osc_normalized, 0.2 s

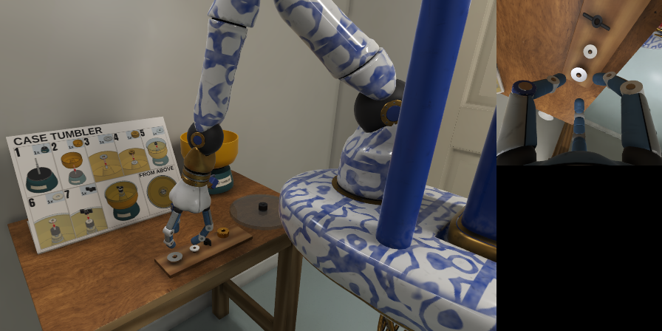R 352 290 77, 18 17 -97, -98 16 -15, 48, tips 0 -32 146, 28 16 147, -28 16 146. Base. Camera -223 613 510, 68 -63 -36, -67 -74 3

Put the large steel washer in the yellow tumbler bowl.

[0.044, 0.049, -0.126, -0.163, 0.170, 0.002, 0.32, 0.000, 0.000, 0.000, 0.000, 0.000, 0.000, 0.000, 0.000, 0.000, 0.000, 0.000, 0.000]
